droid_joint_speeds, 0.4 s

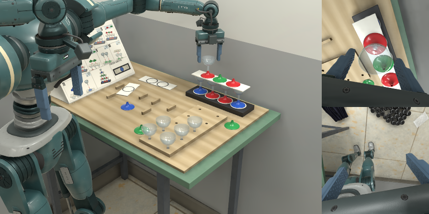R joints -11 125 36 122 -49 88 -134, 319 -267 416, 0 0 -100, 0 -100 0, 110. L joints 94 80 -100 67 -87 84 -71, 407 623 201, 1 0 -100, 83 55 0, 74. Torso joints 503. Base. Camera 804 -887 807, -33 81 -48, 93 37 -1

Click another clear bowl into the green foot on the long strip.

[0.00, 0.00, 0.00, 0.00, 0.00, 0.00, 0.00, 0.00, 0.11, 0.04, 0.08, 0.15, -0.07, 0.18, 0.12, 0.30, 0.000, 0.000, 0.000, 0.000]
